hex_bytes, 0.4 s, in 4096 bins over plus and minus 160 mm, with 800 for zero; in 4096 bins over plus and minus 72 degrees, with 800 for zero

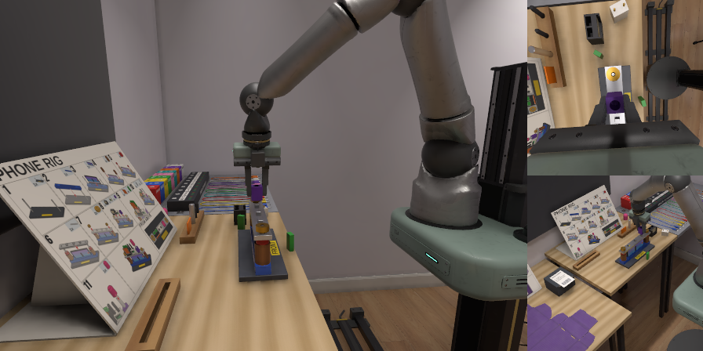R -19 184 716, -2 99 17, 100 0 10, 28. Base. Camera 1129, 0 20 98, 100 1 0

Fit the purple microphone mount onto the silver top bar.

7E57FA8AB7F781380DFFF800800800
